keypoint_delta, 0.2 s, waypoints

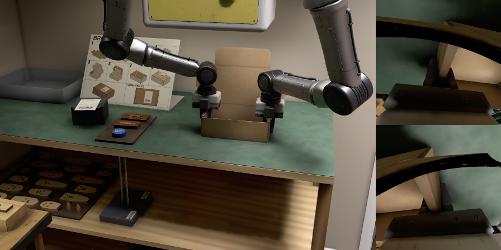R 280 602 1403, 0 100 1, 97 0 -25, 13. L 63 588 1455, 0 100 0, 97 0 -24, 13. Base. Camera 1468, 0 39 92, 100 1 0

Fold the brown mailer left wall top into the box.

R501510498501501498501501498 L500501499510499497489499503 B500500500
